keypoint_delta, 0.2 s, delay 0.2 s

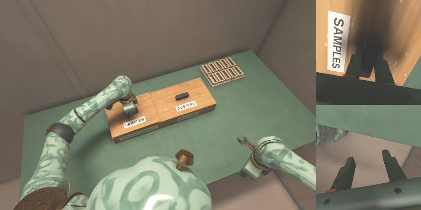R 318 742 173, 1 100 1, 70 -1 72, 50. L -167 776 462, 2 100 1, -34 0 94, 22. Base. Camera 870, -3 84 54, 100 4 0

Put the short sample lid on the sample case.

R500500500 L502506499501501491494501511 B500500500
